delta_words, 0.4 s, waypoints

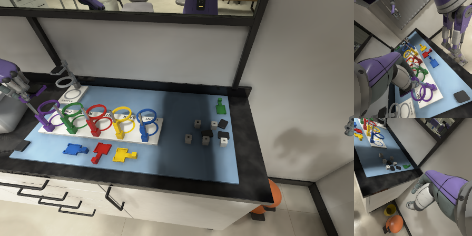R 402 294 198, 0 100 -1, -45 0 89, 17, tips 15 25 125, 15 69 126, 6 44 74, -10 40 66. L -456 319 362, 1 99 11, -100 1 9, 3, tips 16 -33 124, 17 -57 125, 6 -45 63, -10 -43 56. Base. Head 6 49. Camera 496, 0 75 66, 100 0 0

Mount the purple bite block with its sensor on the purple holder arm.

R right 0 close 1t500500500i500500500m500500500r500500500 L down 9 tipaway 0 close 3t502483495i502515494m500500500r500500500 B500500500 E500499
